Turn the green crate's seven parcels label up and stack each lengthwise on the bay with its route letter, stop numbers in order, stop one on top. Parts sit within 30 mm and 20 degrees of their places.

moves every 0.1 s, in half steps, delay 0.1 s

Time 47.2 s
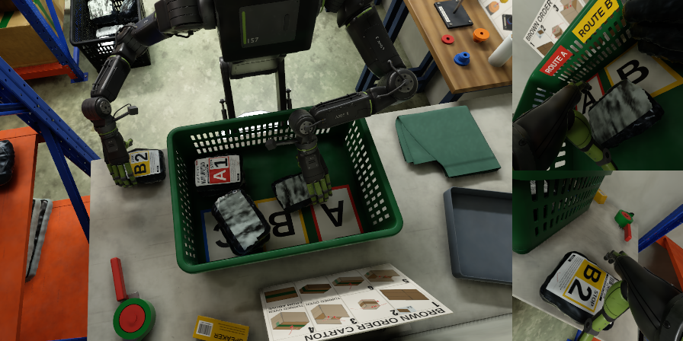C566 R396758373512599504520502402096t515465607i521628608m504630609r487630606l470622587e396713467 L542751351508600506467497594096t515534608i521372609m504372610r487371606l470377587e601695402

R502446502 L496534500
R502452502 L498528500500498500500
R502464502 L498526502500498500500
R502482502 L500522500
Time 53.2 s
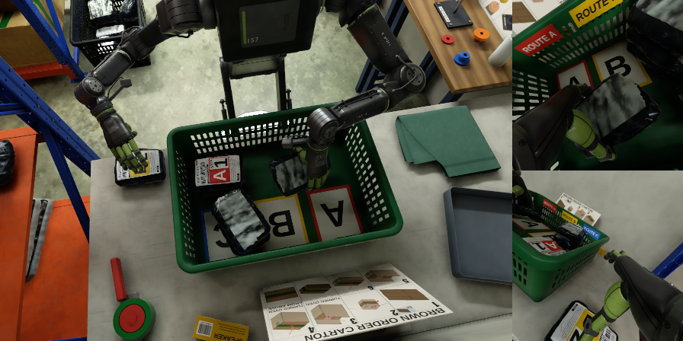C566 R413730370537591479540464416096t515464606i521630607m504631608r487630605l470623585e401718467 L537740359472590535469457585096t515516621i521384617m504386622r487388619l472393600e607693405

R530466500485486487500 L480464520524496528500
R528466500485486487500 L476462520526496528500
R530464500483486487500 L472462520528496526500
R530462500483486487500 L469462519528494524500
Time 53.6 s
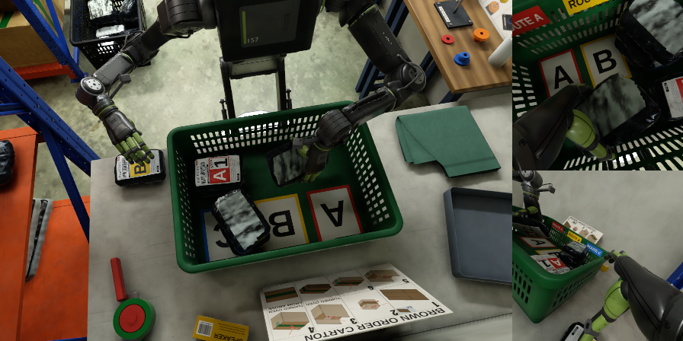C566 R420723369547584472544450425096t515464606i521630607m504631608r487630605l470623585e403721465 L531732363453573549478436574096t515516621i521384617m504386622r487388619l472393600e608694406

R530462500485486487500 L465460517526494524500
R530462500485484485500 L461458515526494526500
R530462500485484485500 L459458513528494524500
R530460500485486487500 L455458512530494522500
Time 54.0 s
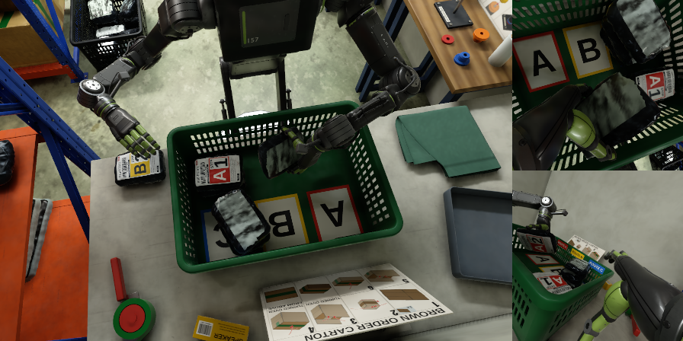C566 R426715368558575468546437437096t515464606i521630607m504631608r487630605l470623585e405724461 L523723367439552560488419558096t515516621i521384617m504386622r487388619l472393600e604696404

R530460502485486487500 L451458512530494522500e470504482
R530460502485486485500 L447458510530492522500
R528460500485486485500e502508476 L444456507530492522500
R530458500485486485500 L440456507530492520500t497472504i499511504m502517503r500512503
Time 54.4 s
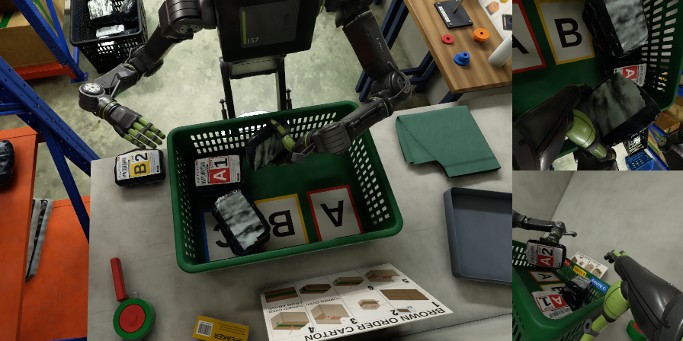C566 R433706367569564467545426450096t515464606i521630607m504631608r487630605l470623585e406726456 L511714369429526566500407537096t515516621i521384617m504386622r487388619l472393600e597698401

R530458498485486485500 L436456507532492519500
R530460500487486485500 L434454503532492519500
R530460500487484485500 L432454504532492517500
R530462500487486485500 L434456503529492516500
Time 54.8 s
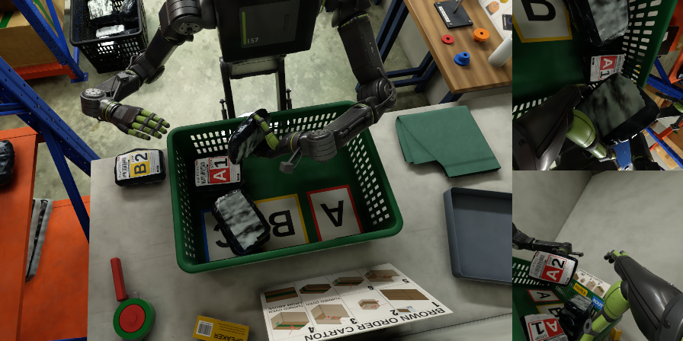C566 R440697366579553469541417463096t515464606i521630607m504631608r487630605l470623585e407728450 L497704370424500565513402515096t515516621i521384617m504386622r487388619l472393600e587700397

R528464500487488485500 L436458503529492516500
R528464500487488485500 L440460503527494514500
R524466500489490487500 L444464503523494512500
R522472500491490489500 L450468502521494512500
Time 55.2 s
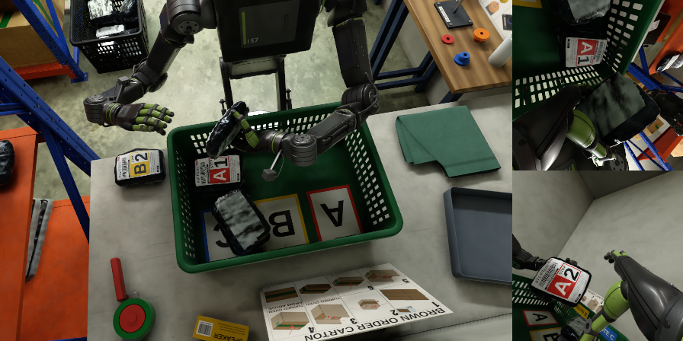C566 R446689366587541472535409476096t515464606i521630607m504631608r487630605l470623585e410731442 L482694370422477558523403494096t515516621i521384617m504386622r487388619l472393600e576702395

R520476500493492491500 L460472501519494510500
R512484501496496494500 L478482502
Lt496473503m501517503
R502498504 L502498504500500500500
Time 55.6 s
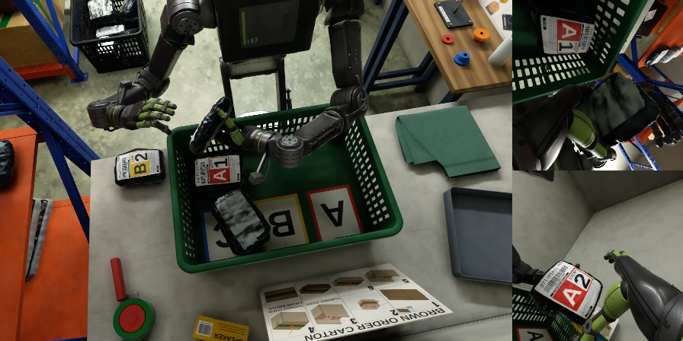C566 R449684365591533475530406483096t515464606i521630607m504631608r487630605l470623585e413732438 L473689369422465551530406482096t515516621i521384617m504386622r487388619l472393600e569703395

L502498504
hold
hold
R520504504502504498500t500502502i500499501m500499501r500497503l500499501 Li501511504m501518503r501513504
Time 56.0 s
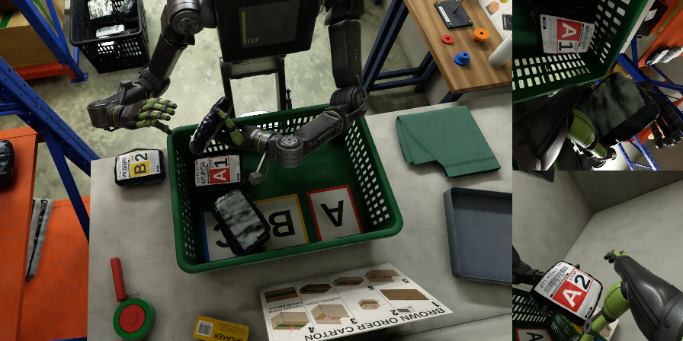C566 R449684366591533475529406483096t515464606i521630607m504631608r487630605l470623585e413732438 L473689369422465551530406482096t515515621i520383617m504386622r487388619l472393600e569703395

R543512507504510498500t500506505i500496503m500497502
R551516508504510500500t500502502i500499501m500499501
R551514506502510500500t500507505i500496503m500497502 Lt495475503r501515504
R546514502502508500500t500500499i500500501m500499500e520510522
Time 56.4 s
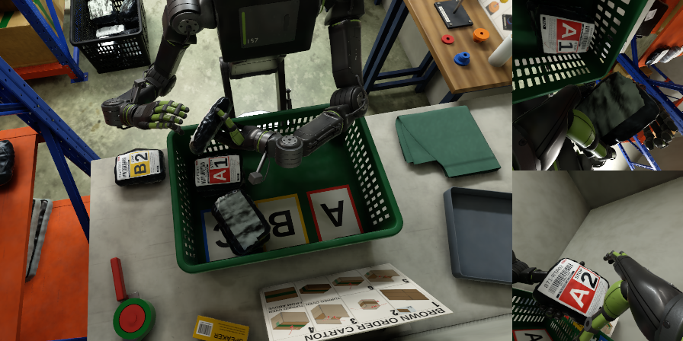C566 R458687366590533471527406479096t515467610i521627609m504629610r487628607l471621589e417735442 L473689369422465551530406482096t515515621i521383616m504386622r487387619l472393600e569703395

R540512499502506500500t500505503i500497502m500497501
R536510495502504500500t500497498i500501500m500499501
R532506495m500500501
R528504496i500501499
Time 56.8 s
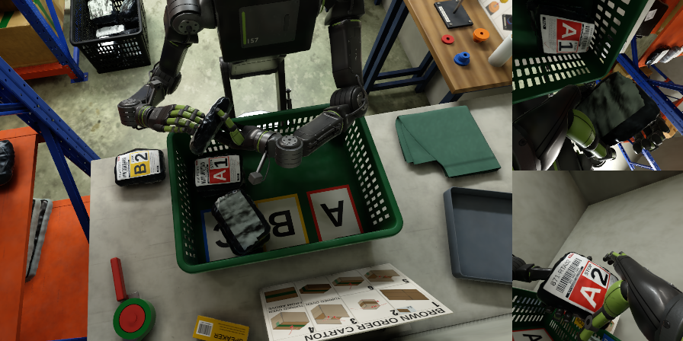C566 R466690365589533468526406476096t515469611i521626610m504627611r487628608l471621589e421736445 L473689369422465551530406482096t515515621i521383617m504386622r487387619l472393600e569703395

R522504496
R514502499
hold
hold
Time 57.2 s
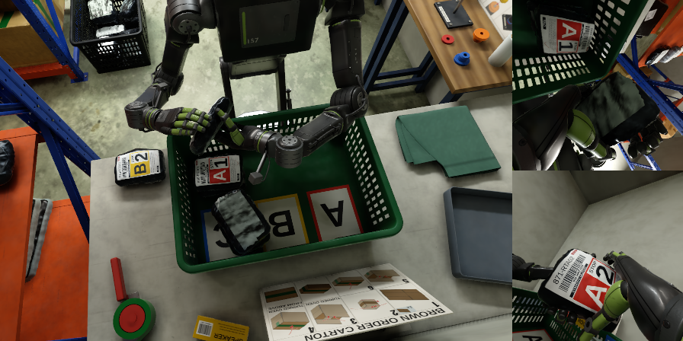C566 R469691364589533468526406476096t515467609i521626610m504627611r487628608l470621589e423737445 L473689369422465551530406482096t515515621i521383617m504386622r487388619l472393600e569703395

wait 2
Rt500504504i500496504m500495504r500495504l501495505 Lt494476503
hold
Rt500504503i500495504m500495504r500495504l501494505
Ri500494505m500495504r500495504l500495504
Rt500502501i500494504m500495504r500495504l500495504
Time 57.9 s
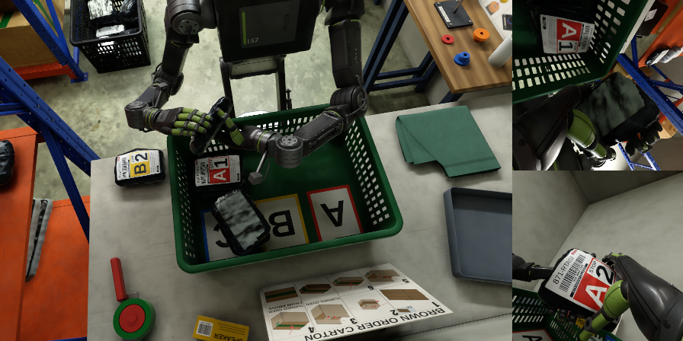C566 R469691364589533468526406476096t515471613i521622614m504622615r487623612l472614595e423737445 L473689369422465551530406482096t514515621i521384617m504386622r487388619l472393600e569703395

Rt500500501i500494504m500495503r500495504l500490507
Rt500496498i500498501m500495504r500494504
Rm500495503r500494504 Lr502516504
Rm500495503r500494503l500496502
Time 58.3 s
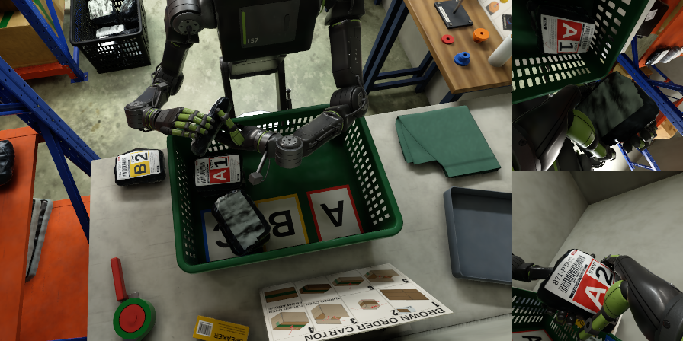C566 R469691364589533467526406476096t515471614i521617618m504616620r487616617l472604602e423737445 L473689369422465551530406482096t514515621i520383616m504386622r487388619l472393600e569704395

Rt500500499i500499500m500499500
Rt500507504i500495502m500497500l500505497
R504500504t500517509i500490504m500494501r500496501
Rt501526511i500485506m500491502r500495502
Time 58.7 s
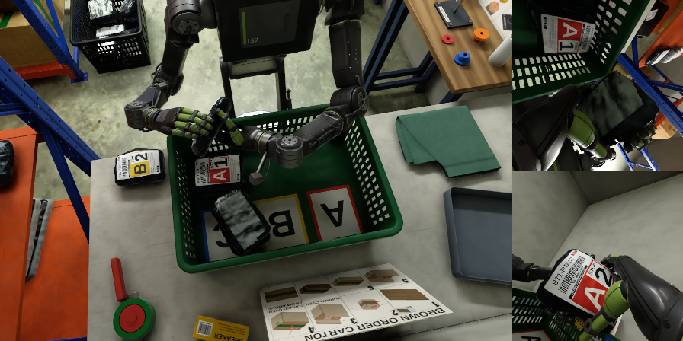C566 R469691364589533467526406477096t515470613i521615618m504613621r487612619l472602603e423737445 L473689369421465551530406481096t514515621i520383616m504386622r487388619l472393600e569704395

Rt501525508i500484505m500491502
Rt501526506i500480506m500486503r501495502l500497502
Rt501530506i500478507m500484504r501493502l500495503
hold
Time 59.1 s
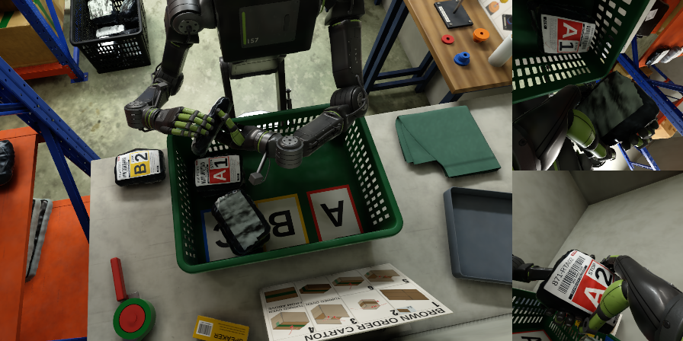C566 R469690364589532467526406477096t515480619i521612620m504612622r487611620l472606601e423737445 L474689369422465551530406481096t514515621i520383616m504386622r487388619l472393600e569704395

Rr500493502
hold
Lt494477503i502511505m501519503
hold
hold
hold
Rt499528505i499476507
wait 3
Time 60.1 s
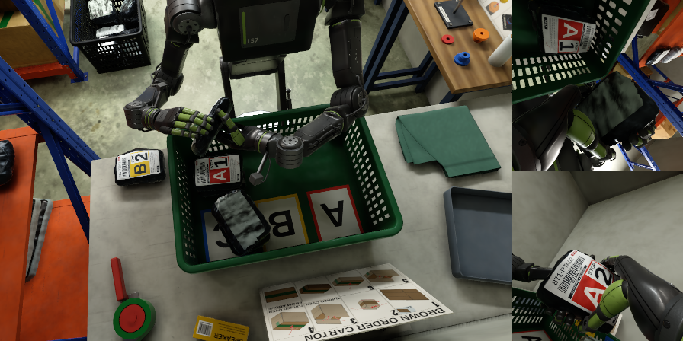C566 R469690364589533468526406477096t516481620i521614620m503612623r487611619l472603603e423737444 L474689369421465551530406481096t514515621i520383617m504386622r487388619l472393600e569704395

Lr501517505
Rt499527505m501484503r501492502l500499501
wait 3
Rt498526505 Lt496489502i501506502m501509502r501508503
Lt499500500i500500501m500500501r500500501
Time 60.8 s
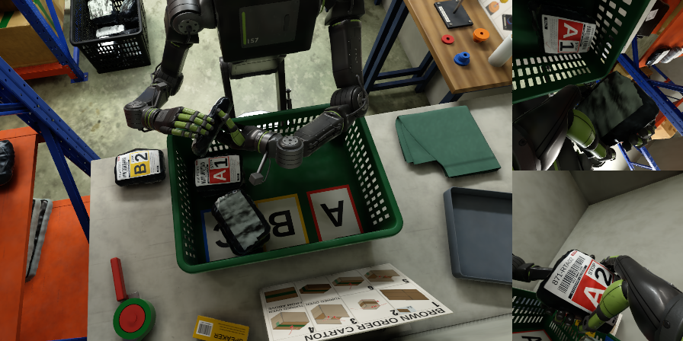C566 R469690364589533467526406477096t516481620i521614620m504612623r487611619l472602604e423737444 L474689369421465551530406481096t514515621i520383617m504386622r486388620l472393600e569703395

Lt500502499i500498499m500498499r500498499l500498498
Lt500504498i500497497m500497497r500497498l500496497
Lt503510495i501492493m500489491r501489490l499486488
Lt501516490i502491491m501486486r502486487
